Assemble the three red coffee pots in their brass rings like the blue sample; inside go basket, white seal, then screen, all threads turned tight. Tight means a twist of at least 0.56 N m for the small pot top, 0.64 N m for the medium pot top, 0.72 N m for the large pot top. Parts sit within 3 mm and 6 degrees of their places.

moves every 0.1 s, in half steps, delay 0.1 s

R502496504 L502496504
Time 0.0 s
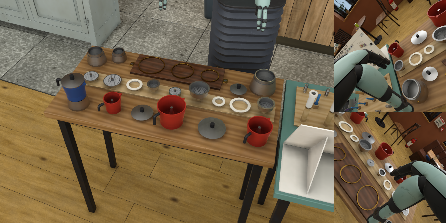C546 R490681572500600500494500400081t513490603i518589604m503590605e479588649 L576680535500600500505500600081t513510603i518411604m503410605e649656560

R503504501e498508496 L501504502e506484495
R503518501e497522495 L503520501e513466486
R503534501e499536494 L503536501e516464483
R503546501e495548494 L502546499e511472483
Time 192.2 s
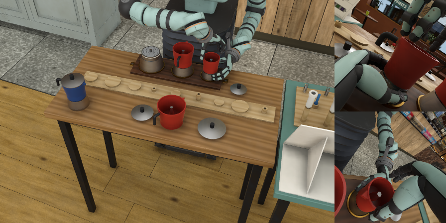C546 R536716533500600500571500570075t513495604i518583606m503583606e463677557 L537737533407520470469500595052t513493605i518429605m504426606e597729637

R501520502499444502500
R499536502499480502500
R497526503
hold
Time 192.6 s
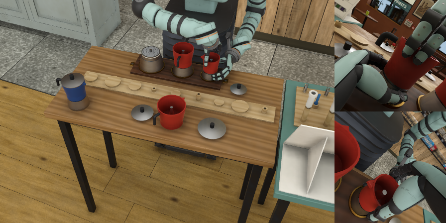C546 R536721533500600500551500586075t513495604i518583606m503583606e471678557 L537737533407520470469500595052t513493605i518429605m504426606e597729637

hold
Rt500503500i500498500m500498500
R499498502t500509500i500493500m500492500 Li500520497m499512498
Rt500512500i500489500m500489500
Rt500511500i500490500m500488500
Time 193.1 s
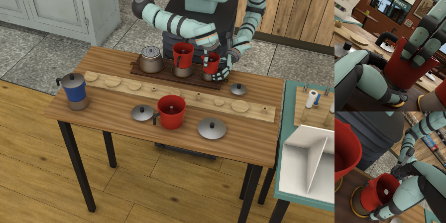C546 R536721533500600500551500586061t513503605i518577606m503577606e471678557 L537737533407520470469500595052t513493605i518429605m504426606e597729637

Rt500501500i500501500m500501500
Rt500512500i500494500m500498499
Rt501524498i499486500m500494499
Rt501529496i499481499m501490498
R501496502500506500500m501490499
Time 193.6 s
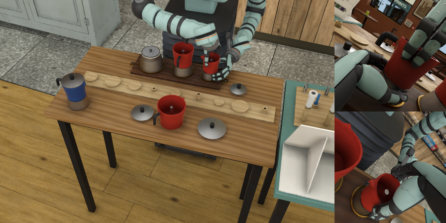C546 R536721533500600500552501586057t513506605i518576606m503576605e471678557 L537737533407520470469500595052t513493605i518429605m504426605e597729637

R501496502500542500500t502530494i499478498m501486498
R499498502500580500500
R499498502500596500500
R499496502499600498500
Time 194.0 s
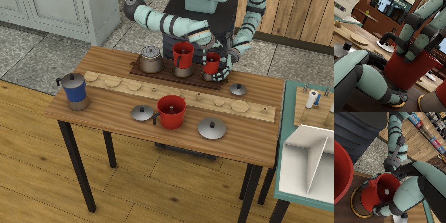C546 R536722533498600500591501542056t513506605i518575605m504576605e458682559 L537737533407520470469500595052t513493605i518429605m504426605e597729637

R498498501499602498500
R498498501499602498500e442504516
R501498502499600498500
R501498502500600500500e479496506
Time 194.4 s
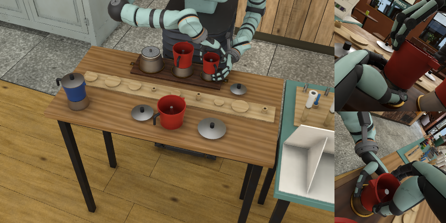C546 R536722533499600501597501476057t513506605i518575605m504575605e445683562 L537737533407520470469500595052t513492605i518429605m504426605e597729637

R500498500500600500500
R500498500498600501500
R500498500498600501500
R500498500500600500500
